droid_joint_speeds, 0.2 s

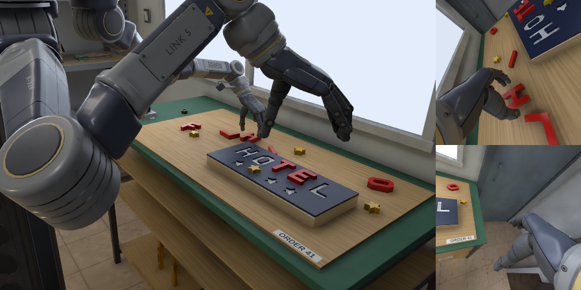R joints 55 73 -60 108 55 -90 41, 522 -238 333, 7 7 -99, 100 -4 7, 96, tips 15 -12 123, 21 106 124, 4 106 125, -13 107 122, -28 104 102. L joints 57 60 -44 27 76 -76 -89, 525 515 50, 1 0 -100, -73 68 0, 68, tips 15 -5 125, 24 -87 125, 6 -87 125, -10 -40 66, -21 -39 60. Torso joints 700. Base. Camera 384 -779 533, 1 92 -39, 100 0 1

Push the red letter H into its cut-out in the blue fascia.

[0.00, 0.00, 0.00, 0.00, 0.00, 0.00, 0.00, 0.00, 0.000, 0.000, 0.000, 0.000, 0.000, 0.000, 0.000, 0.000, 0.000, 0.000, 0.000, 0.000, 0.000, 0.000, 0.000, 0.00, -0.01, 0.00, 0.00, 0.00, 0.01, -0.01, 0.31, -0.002, -0.003, 0.000, 0.000, 0.000, 0.000, 0.000, 0.000, 0.000, 0.000, 0.000, 0.000, 0.000, 0.000, 0.000, 0.000, 0.000, 0.000, 0.00]
